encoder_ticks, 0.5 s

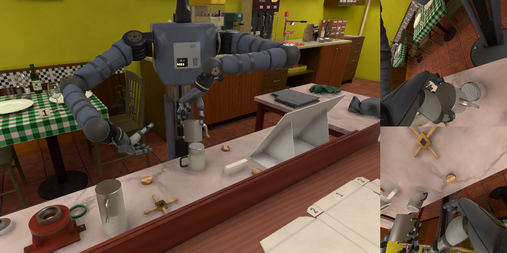R joints 52 53 -64 79 120 -100 87, 419 -221 184, -54 84 -1, -19 -13 -97, 95, tips 15 -8 124, 21 102 125, 4 102 125, -13 102 121, -28 100 105. L joints 86 23 -94 112 93 -58 -54, 388 -49 215, 35 -6 -93, 68 70 21, 65, tips 15 -6 125, 24 -86 125, 6 -85 125, -10 -42 56, -22 -42 51. Torso joints 730. Base. Camera 1258 -274 611, -88 22 -42, 25 97 -1
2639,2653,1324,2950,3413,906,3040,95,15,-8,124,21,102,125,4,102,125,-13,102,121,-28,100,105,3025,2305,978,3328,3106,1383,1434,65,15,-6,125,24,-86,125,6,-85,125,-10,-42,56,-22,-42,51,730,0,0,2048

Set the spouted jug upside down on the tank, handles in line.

2639,2654,1324,2950,3413,907,3040,95,16,-8,124,21,102,125,5,102,125,-13,101,121,-28,101,104,2972,2317,1020,3213,3303,1300,1377,50,16,-34,121,23,-70,124,6,-72,123,-11,-42,56,-21,-41,51,730,0,0,2048
